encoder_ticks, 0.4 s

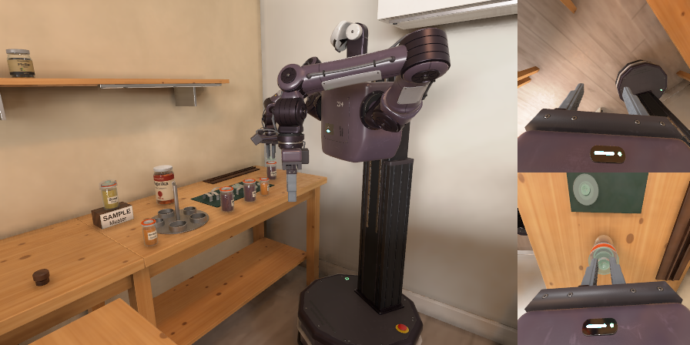R joints 31 135 -77 109 -45 25 44, 148 -621 136, 0 0 -100, 59 -81 0, 21. L joints 138 53 -132 110 -79 24 117, 447 287 233, -1 0 -100, -38 -93 0, 73. Torso joints 618. Base. Camera 785 1013 494, -31 -92 -25, -94 33 -3
2401,3580,1173,3287,1539,2327,2543,21,3613,2647,543,3304,1147,2326,3384,73,618,0,0,2048

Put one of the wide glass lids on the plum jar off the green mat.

2405,3551,1149,3279,1560,2302,2547,12,3613,2647,543,3305,1147,2326,3384,73,618,0,0,2048
